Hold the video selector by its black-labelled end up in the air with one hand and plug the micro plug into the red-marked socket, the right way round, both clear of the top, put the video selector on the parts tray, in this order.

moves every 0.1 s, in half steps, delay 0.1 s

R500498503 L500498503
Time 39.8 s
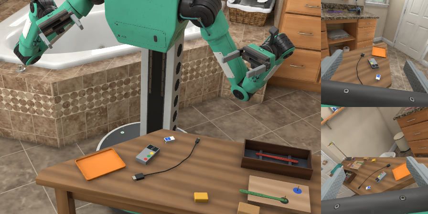C534 R426643561554515417420541456110e360704656 L567658548418513444444500583110e600725633

R508506497501502502500
R520518489502504503493
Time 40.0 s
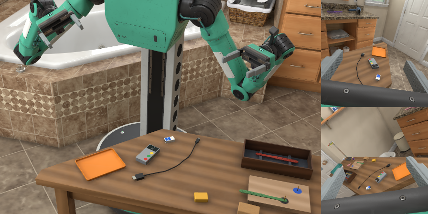C534 R426643561553515417420541456110e360704656 L567658548418513445444500583110e600725633

R543538474507510505500
R565558459511518507493
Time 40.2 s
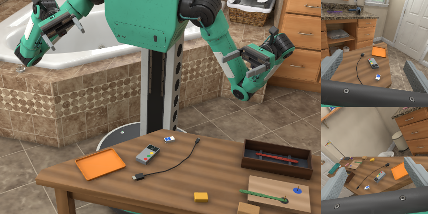C534 R429646559551517416418540458103e362705654 L567658548418513445444500583110e600725633

R581574448515524509500
R586580445517528512493
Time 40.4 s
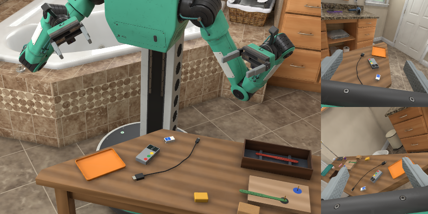C534 R437653554545523413415539466096e368708648 L567658548418513444444500583110e600725633

R572566456516524510500
R546542474511516507500 L500498503
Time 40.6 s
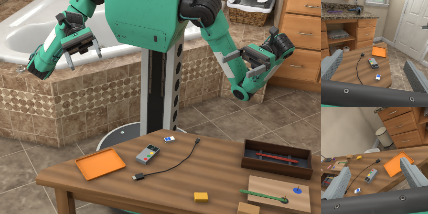C534 R446662548535530411410537477089e378713640 L567658548418513445444500583110e600725633

R524526486507510505500
R518522488505508503500
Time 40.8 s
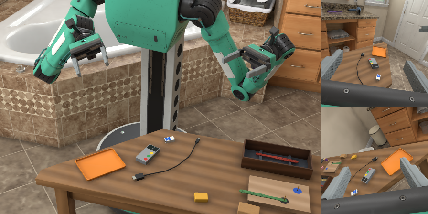C534 R450666546530533411408536483089e385715636 L567658547418513445444500583110e600725633

R523520487505508503500e521500478
R526520487507508502500e482470471
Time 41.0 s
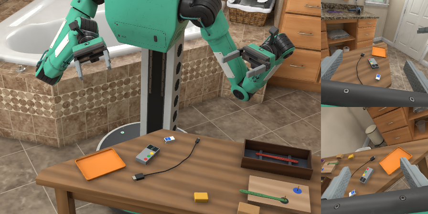C534 R453668544527536410407535486089e388716634 L567658548418513445444500583110e600725633

R530518486505506503500e424416456
R526520487505506503493e384358441
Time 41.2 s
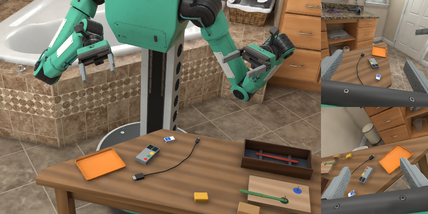C534 R456670542523538411406534490089e387713631 L567658548418513444444500583110e600725633

R521524488507506502500e389324434
R518526488507508502500e426330436
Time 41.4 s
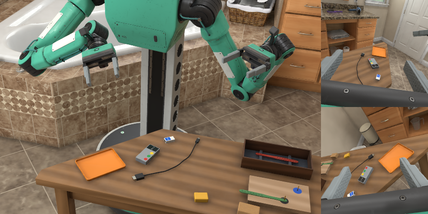C534 R459673541520540410406532493082e376699624 L567658548418513444444500583110e600725633

R520524487508508504500e470366442
R522524485508508504500e503412449
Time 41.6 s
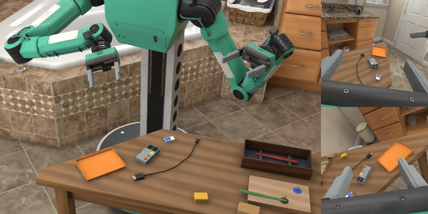C534 R461676539517542411405532497082e367681617 L567658548418513444444500583110e600725633

R523522487507508505500e521450455
R524522489507508505500e530474461
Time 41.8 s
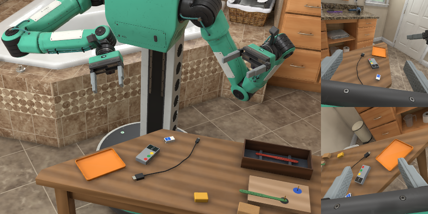C534 R463678537513544411405530501082e367671612 L567658548418513445444500583110e600725633

R529526485508510504493e542486459
R550548470513518507500e578498438
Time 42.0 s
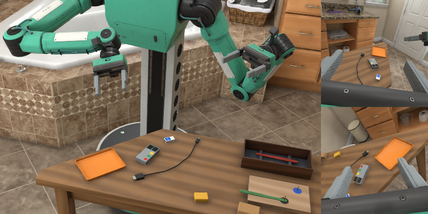C534 R466681536510546412404528504081e371669607 L567658548418513445444500583110e600725633

R576572455517524512493e615478414
R591582448521528514500e641442404
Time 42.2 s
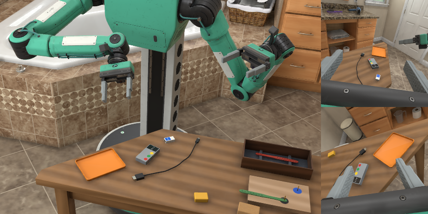C534 R472687532502551414404525513068e378668602 L567658548418513444444500583110e600725633

R591580448521530514500e657420411
R582572453520532515500e658448436
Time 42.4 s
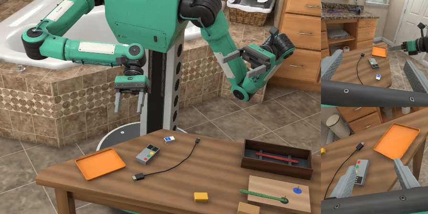C534 R483696526490557419405518525068e393662591 L567658547418513444444500583110e600725633

R573564457518530514500e651492462
R561554467519526511500
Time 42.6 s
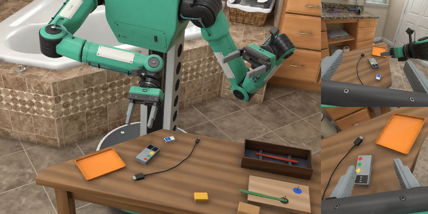C534 R491704520477561425408511537068e410656584 L567658547418513445444500583110e600725633

R548542477516522508500
R533528487512516506500
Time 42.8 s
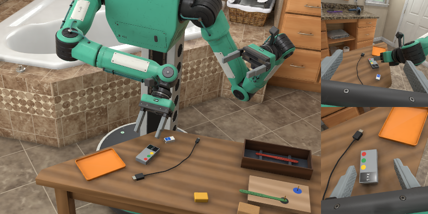C534 R497709517467565431411504546068e425658582 L567658548418513445444500583110e600725633

R519516492507508505500
R508506497
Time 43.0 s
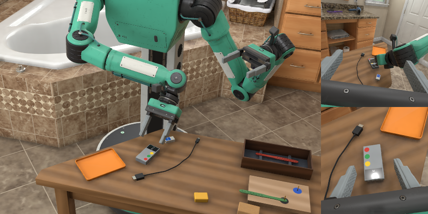C534 R500712515462567436414500551068e434660582 L567658548418513444444500583110e600725633

hold
hold
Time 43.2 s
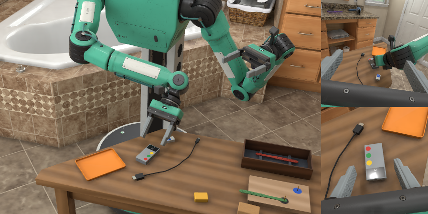C534 R501713515462567436414500551068e436660583 L567658548418513444444500583110e600725633

R500498503
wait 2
R498496504
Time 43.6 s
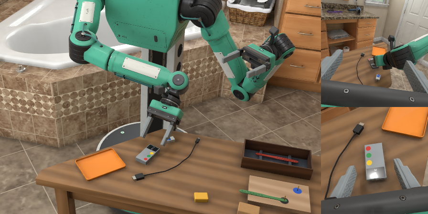C534 R501713515462567436414500551068e436660583 L567658548418513445444500583110e600725633

hold
R498496504
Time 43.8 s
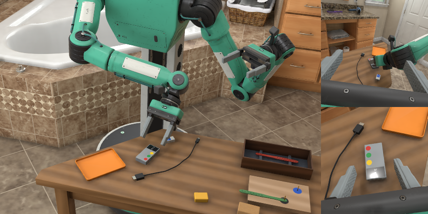C534 R501713515462567436414500551068e436660583 L567658548418513445444500583110e600725633

hold
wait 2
R498508497500502500500
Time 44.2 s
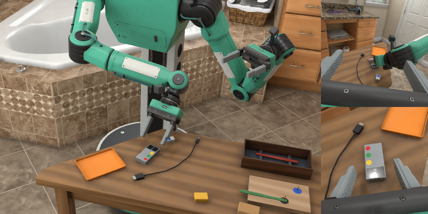C534 R501713515462567436414500551068e436660583 L567658548418513445444500583110e600725633

R495518491500502500495
R494526489500504500500
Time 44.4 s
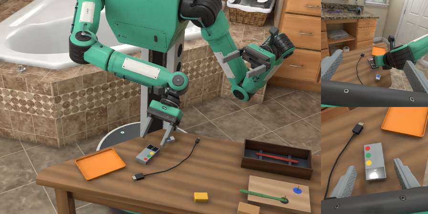C534 R501714515461567436414500552068e436660583 L567658548418513445444500583110e600725633

R495528491500504500490
R496526495
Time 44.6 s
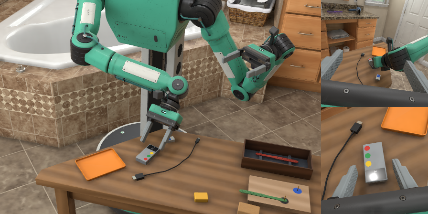C534 R500717513460567437415500553057e437662583 L567658548418513445444500583110e600725633

R497520500499502498500
R498512501
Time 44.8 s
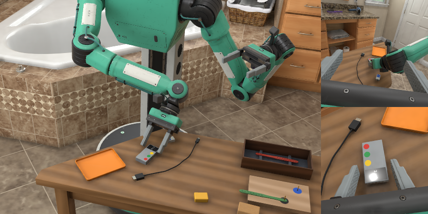C534 R500720512460567437415500553057e438663583 L567658548418513445444500583110e600725633

R498506501
hold
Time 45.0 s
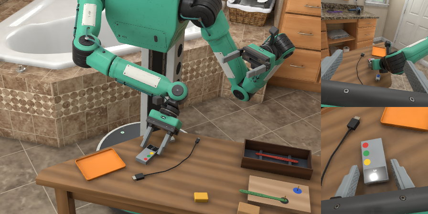C534 R500721512460567437416500554057e439664584 L567658548418513445444500583110e600725633

hold
R500498503500500500460
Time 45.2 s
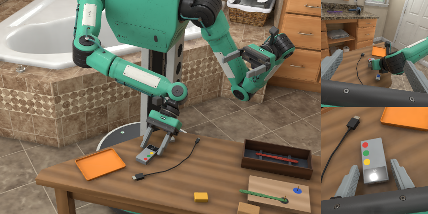C534 R500722512460567437416500554057e439665584 L567658548418513445444500583110e600725633

R500498503500500500460
R500498503500500500460
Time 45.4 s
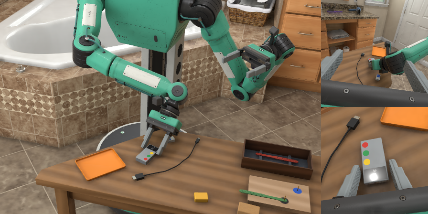C534 R500722512460567437416500554042e439665584 L567658548418513445444500583110e600725633

R500498503500500500490
R500498503502500499490
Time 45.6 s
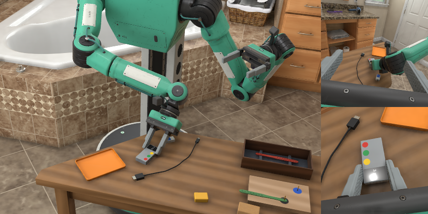C534 R500722512460567437416500554041e439665584 L567658548418513445444500583110e600725633

R500498503502500499490
hold
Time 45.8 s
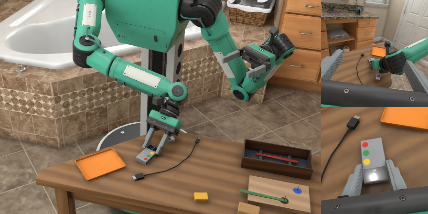C534 R500722512460567438416500554041e439665584 L567658548418513445444500583110e600725633

R498498501500500500500
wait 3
R500490503 L496502501498506497500
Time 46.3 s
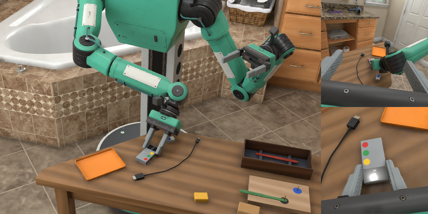C534 R500722512460567438416500554041e439665584 L567658548418513445444500583110e600725633

R497482502 L491508502495512494493
R496468501 L484516500490522487500
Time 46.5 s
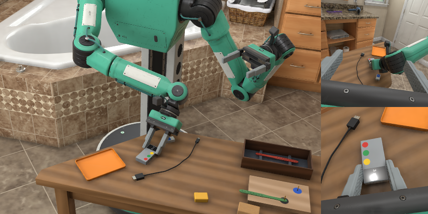C534 R500721512460567438416500554041e439664584 L567658547417513446445501584110e601725632

R493458501498498501500 L478524497486534483489
R490454497498490504500 L471536495483544478500
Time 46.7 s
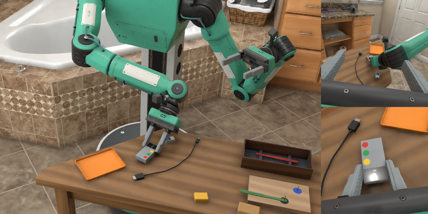C534 R500718512460567438416500554041e438663583 L566660547414515452452506587103e601724631

R486456496499480508500 L467544493480550475490
R484456492500468513500 L464550490478554472500
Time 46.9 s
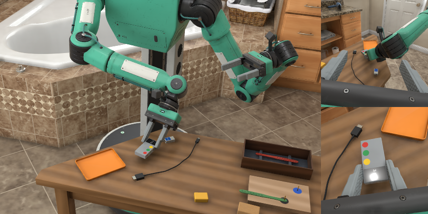C534 R499714512461567436414499551041e436660583 L563664546408519465467515593094e603722627

R481460492498458517500 L464552490478556472491e538464445
R477464490498450520500 L465552492478554472500e558444454
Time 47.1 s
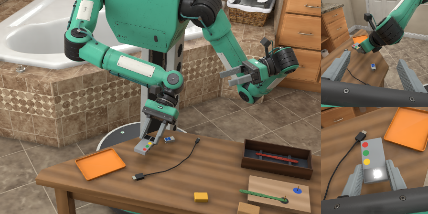C534 R497709511466565432409495541041e431656582 L559670545405526482488525596084e606720621

R477466490497446522500 L468552492478554472490e571428454
R477468490497444522500 L470552491478554472500e573414447
